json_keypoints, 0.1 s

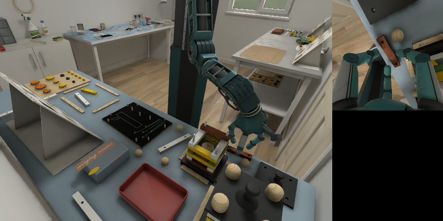R 410 257 38, 0 1 -100, 20 -98 -1, 45, tips 0 -31 152, 27 16 153, -26 15 152. Base. Camera 900 75 501, -80 -16 -58, -23 97 3
{"arm": {"points": [410.4, 255.8, 157.6, 403.8, 288.2, 37.8, 417.1, 224.8, 37.4], "thumb": [0.0, -30.7, 152.2], "index": [27.0, 15.6, 152.6], "middle": [-26.1, 15.1, 152.2]}, "base": [0.0, 0.0, 0.000]}

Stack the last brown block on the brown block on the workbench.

{"arm": {"points": [409.6, 255.3, 197.5, 403.8, 287.1, 77.4, 416.6, 223.1, 77.6], "thumb": [0.0, -30.8, 152.2], "index": [27.1, 15.4, 152.5], "middle": [-26.4, 15.2, 152.3]}, "base": [0.2, 0.0, 0.000]}
